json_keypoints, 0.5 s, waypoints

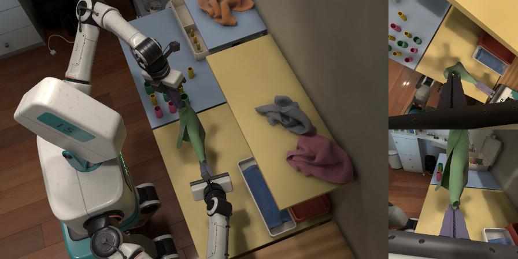R 392 -23 153, 8 83 -55, 100 -10 0, 2. L 377 132 335, 17 -15 -97, 61 -76 23, 2. Base. Camera 267 -600 1515, 9 46 -88, 93 -35 -9
{"right": {"points": [381.9, -123.0, 219.5, 380.9, -22.3, 153.3, 402.6, -24.4, 153.3]}, "left": {"points": [356.1, 150.2, 451.8, 383.6, 123.1, 337.6, 369.9, 140.1, 332.5]}, "base": [0.0, 0.0, 0.000]}

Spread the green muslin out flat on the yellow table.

{"right": {"points": [388.6, -132.4, 284.4, 383.7, -43.6, 203.3, 403.7, -44.7, 203.3]}, "left": {"points": [363.8, 199.0, 424.2, 389.5, 158.2, 313.6, 368.8, 171.1, 306.9]}, "base": [0.2, 0.0, 0.000]}
